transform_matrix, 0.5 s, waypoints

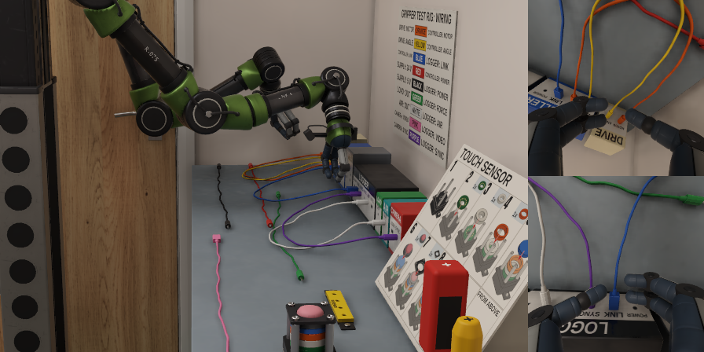R 643 -109 74, -2 1 -100, -15 99 1, 21, tips 0 -20 129, 12 18 131, -12 19 131. L 572 252 113, 41 -3 -91, -31 94 -16, 21, tips 0 20 129, 12 -18 131, -12 -19 130. Base. Camera 301 -1925 527, 9 97 -23, 100 -9 1
right matrix: -0.989 -0.146 -0.025 0.643 -0.147 0.989 0.011 -0.109 0.023 0.014 -1.000 0.074; gripper: 0.021; thumb: 0.000 -0.020 0.129; index: 0.012 0.018 0.131; middle: -0.012 0.019 0.131
left matrix: -0.861 -0.306 0.406 0.572 -0.346 0.938 -0.025 0.252 -0.373 -0.162 -0.913 0.113; gripper: 0.021; thumb: 0.000 0.020 0.129; index: 0.012 -0.018 0.131; middle: -0.012 -0.019 0.130
base: 0.000 0.000 0.000

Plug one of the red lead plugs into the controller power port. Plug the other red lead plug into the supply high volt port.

right matrix: -0.989 -0.146 -0.003 0.625 -0.146 0.989 0.001 -0.109 0.002 0.001 -1.000 0.082; index: 0.012 0.018 0.130; middle: -0.012 0.018 0.131
left matrix: -0.861 -0.307 0.406 0.572 -0.346 0.938 -0.025 0.252 -0.373 -0.162 -0.914 0.113; thumb: 0.000 0.019 0.130; middle: -0.012 -0.019 0.131
